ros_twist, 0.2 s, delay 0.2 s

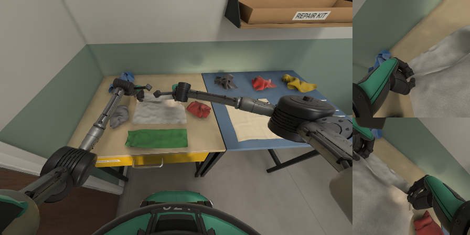R 618 2 832, 20 2 -98, 98 8 20, 0, tips 16 46 121, 21 59 125, 4 56 124, -13 53 122, -28 56 109. L 652 212 792, 3 0 -100, -100 -2 -3, 4, tips 17 -44 118, 20 -60 122, 4 -67 123, -13 -69 122, -28 -70 110. Base. Head 0 46. Camera 128 0 1300, 61 0 -79, 0 -100 0

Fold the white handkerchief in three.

right_twist: {linear: {x: 0.000, y: 0.000, z: 0.000}, angular: {x: 0.00, y: 0.00, z: 0.00}}
right_gripper: {position: 0.000}
right_thumb: {thumb_x: 0.000, thumb_y: 0.000, thumb_z: 0.000}
right_index: {index_x: 0.000, index_y: 0.000, index_z: 0.000}
right_middle: {middle_x: 0.000, middle_y: 0.000, middle_z: 0.000}
right_ring: {ring_x: 0.000, ring_y: 0.000, ring_z: 0.000}
right_little: {little_x: 0.000, little_y: 0.000, little_z: 0.000}
left_twist: {linear: {x: -0.002, y: 0.003, z: 0.002}, angular: {x: 0.00, y: -0.06, z: 0.00}}
left_gripper: {position: 0.012}
left_thumb: {thumb_x: -0.003, thumb_y: 0.023, thumb_z: 0.006}
left_index: {index_x: 0.001, index_y: -0.010, index_z: 0.002}
left_middle: {middle_x: 0.000, middle_y: -0.008, middle_z: 0.003}
left_ring: {ring_x: 0.000, ring_y: -0.004, ring_z: 0.000}
left_little: {little_x: 0.000, little_y: 0.000, little_z: 0.000}
cmd_vel: {linear: {x: 0.000, y: 0.000}, angular: {z: 0.00}}
head: {pan: 0.00, tilt: 0.00}
